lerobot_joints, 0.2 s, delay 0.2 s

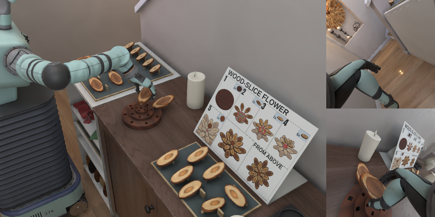R joints 52 110 -45 116 -130 76 -107, 485 -471 929, 10 17 -98, 59 -81 -9, 47, tips 12 10 105, 18 70 105, 3 69 105. L joints -52 31 53 134 100 -68 -4, 179 491 809, 0 0 -100, -100 0 0, 81, tips 13 10 103, 18 -89 104, 3 -90 105. Torso joints 164. Base. Camera -77 -1558 1816, 40 67 -62, 85 -52 -1
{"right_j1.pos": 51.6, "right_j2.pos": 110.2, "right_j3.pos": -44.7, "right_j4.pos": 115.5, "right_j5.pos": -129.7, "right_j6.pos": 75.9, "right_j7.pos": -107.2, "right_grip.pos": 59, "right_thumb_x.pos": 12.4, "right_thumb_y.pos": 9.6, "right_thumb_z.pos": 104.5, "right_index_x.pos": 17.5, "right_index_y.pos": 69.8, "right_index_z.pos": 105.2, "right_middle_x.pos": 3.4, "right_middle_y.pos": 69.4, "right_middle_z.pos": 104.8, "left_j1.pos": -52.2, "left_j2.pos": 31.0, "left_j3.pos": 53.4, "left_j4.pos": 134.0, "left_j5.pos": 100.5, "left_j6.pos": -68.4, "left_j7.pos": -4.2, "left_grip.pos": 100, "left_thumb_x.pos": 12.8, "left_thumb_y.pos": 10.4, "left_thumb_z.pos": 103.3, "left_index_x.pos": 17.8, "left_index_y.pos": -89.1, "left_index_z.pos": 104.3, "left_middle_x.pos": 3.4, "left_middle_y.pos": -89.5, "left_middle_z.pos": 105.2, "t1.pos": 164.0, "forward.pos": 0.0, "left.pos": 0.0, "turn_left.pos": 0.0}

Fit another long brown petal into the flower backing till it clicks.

{"right_j1.pos": 52.1, "right_j2.pos": 103.7, "right_j3.pos": -43.2, "right_j4.pos": 113.9, "right_j5.pos": -122.9, "right_j6.pos": 65.3, "right_j7.pos": -111.6, "right_grip.pos": 41, "right_thumb_x.pos": 14.6, "right_thumb_y.pos": 38.3, "right_thumb_z.pos": 98.3, "right_index_x.pos": 17.0, "right_index_y.pos": 50.6, "right_index_z.pos": 102.2, "right_middle_x.pos": 3.7, "right_middle_y.pos": 59.5, "right_middle_z.pos": 102.9, "left_j1.pos": -52.3, "left_j2.pos": 31.0, "left_j3.pos": 53.4, "left_j4.pos": 134.0, "left_j5.pos": 100.5, "left_j6.pos": -68.4, "left_j7.pos": -4.2, "left_grip.pos": 100, "left_thumb_x.pos": 12.7, "left_thumb_y.pos": 10.3, "left_thumb_z.pos": 103.3, "left_index_x.pos": 17.8, "left_index_y.pos": -89.0, "left_index_z.pos": 104.3, "left_middle_x.pos": 3.4, "left_middle_y.pos": -89.5, "left_middle_z.pos": 105.3, "t1.pos": 164.0, "forward.pos": 0.1, "left.pos": 0.1, "turn_left.pos": 0.0}
